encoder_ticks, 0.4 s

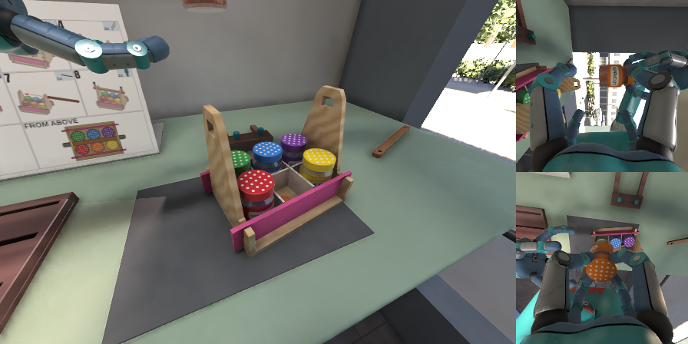R joints 104 43 -65 97 -68 101 31, 405 -83 271, -5 2 -100, -66 -75 2, 35, tips 0 -24 122, 22 0 121, 0 25 122, -26 0 123. L joints 60 53 -66 125 -4 -2 -58, 388 -19 215, 17 -98 0, 70 12 70, 91, tips 0 52 123, 52 0 123, 0 -52 123, -53 0 123. Torso joints 398. Base. Head -24 38. Camera 156 -35 185, 72 -32 -62, -40 -92 0
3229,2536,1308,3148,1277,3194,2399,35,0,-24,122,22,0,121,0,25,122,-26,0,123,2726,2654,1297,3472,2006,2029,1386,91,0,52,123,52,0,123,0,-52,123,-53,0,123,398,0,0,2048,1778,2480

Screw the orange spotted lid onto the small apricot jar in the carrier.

3269,2436,1302,3091,1279,3184,2432,20,0,8,101,-18,0,88,-2,-18,89,18,0,88,2726,2654,1297,3472,2006,2029,1386,71,0,41,123,40,0,123,0,-39,123,-40,0,123,398,0,0,2048,1778,2480
